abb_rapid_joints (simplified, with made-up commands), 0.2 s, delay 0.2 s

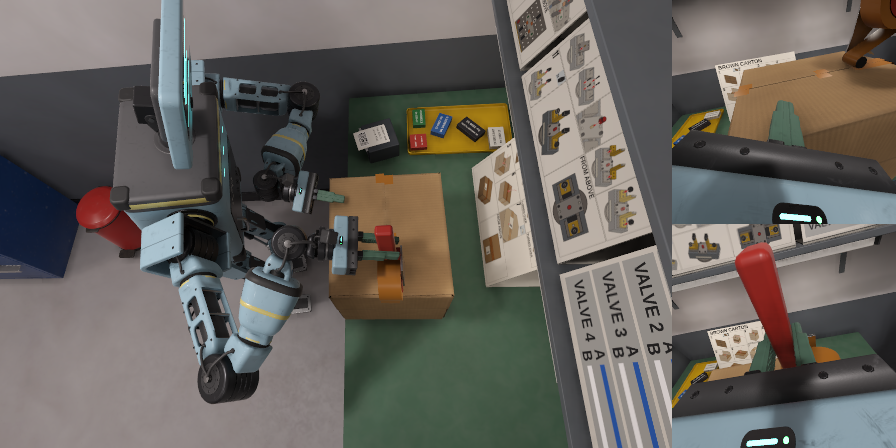R joints 121 77 -80 129 42 -73 63, 492 -386 1364, 96 -19 -18, -18 -98 3, 22. L joints 85 -2 -93 119 -11 -100 65, 395 -144 1157, 93 -36 -9, -37 -86 -35, 0. Torso joints 504. Base. Camera 440 -678 2171, -6 41 -91, 98 -15 -13
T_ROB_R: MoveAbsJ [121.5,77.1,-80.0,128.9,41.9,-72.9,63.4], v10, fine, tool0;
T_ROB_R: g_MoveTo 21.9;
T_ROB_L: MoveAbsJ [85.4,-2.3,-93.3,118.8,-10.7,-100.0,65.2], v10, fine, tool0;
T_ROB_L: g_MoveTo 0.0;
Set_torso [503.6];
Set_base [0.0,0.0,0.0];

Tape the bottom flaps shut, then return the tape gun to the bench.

T_ROB_R: MoveAbsJ [123.5,65.8,-83.1,129.1,38.7,-81.9,66.8], v300, fine, tool0;
T_ROB_R: g_MoveTo 0.0;
T_ROB_L: MoveAbsJ [85.5,-2.3,-93.3,118.8,-10.2,-100.0,64.9], v20, fine, tool0;
Set_torso [502.6];
